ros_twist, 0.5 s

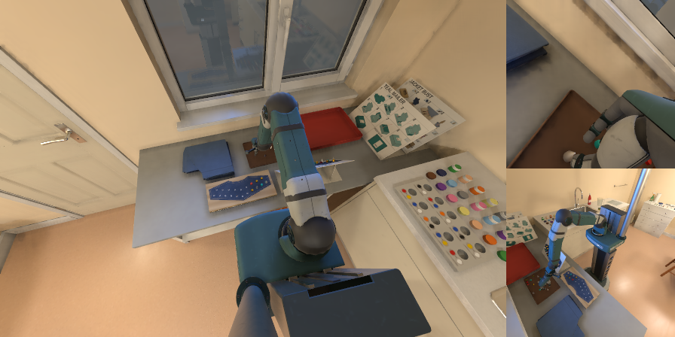R 637 27 57, -1 0 -100, 100 2 -1, 10, tips 15 29 124, 15 65 126, 7 43 74. Base. Camera 7 160 934, 50 -9 -86, -19 -98 0

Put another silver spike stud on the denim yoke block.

twist: {linear: {x: 0.006, y: -0.001, z: -0.017}, angular: {x: 0.00, y: 0.00, z: 0.00}}
gripper: {position: 0.010}
thumb: {thumb_x: 0.000, thumb_y: 0.000, thumb_z: 0.000}
index: {index_x: 0.000, index_y: 0.000, index_z: 0.000}
middle: {middle_x: 0.000, middle_y: 0.000, middle_z: 0.000}
cmd_vel: {linear: {x: 0.000, y: 0.000}, angular: {z: 0.000}}
